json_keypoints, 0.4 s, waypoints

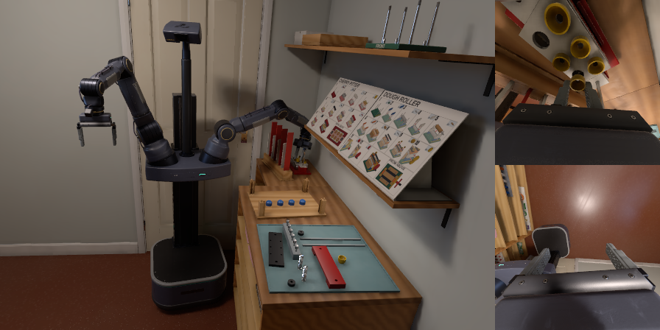R 363 -398 350, 0 0 -100, 0 -100 0, 110. L -8 718 93, 19 -28 -94, 82 58 0, 29. Base. Camera 1690 -176 772, -88 29 -37, 28 96 7
{"right": {"points": [362.9, -398.2, 469.9, 362.8, -333.2, 349.9, 362.8, -463.2, 349.9]}, "left": {"points": [-31.3, 751.5, 206.1, 11.9, 732.5, 93.1, -28.0, 704.2, 93.1]}, "base": [0.0, 0.0, 0.000]}

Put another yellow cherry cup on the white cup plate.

{"right": {"points": [363.0, -398.2, 469.8, 362.8, -333.1, 349.9, 362.8, -463.1, 349.8]}, "left": {"points": [-28.1, 743.0, 207.8, 7.7, 730.5, 92.1, -24.1, 704.9, 92.3]}, "base": [0.2, 0.0, 0.000]}
